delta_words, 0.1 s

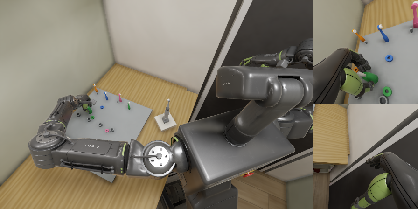R 458 498 537, 0 100 0, -57 0 82, 96, tips 15 -12 123, 21 106 124, 4 106 125, -13 107 122, -28 104 102. L -367 787 528, 1 100 1, 10 0 -99, 25, tips 15 -26 124, 24 -67 125, 7 -66 126, -10 -40 66, -21 -39 60. Base. Camera 848, 4 81 58, 100 -5 0

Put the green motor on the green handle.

R right 0 tipaway 0 L down 3 tipaway 0 close 8t500496500i500505500m500506500r500500499l500500500
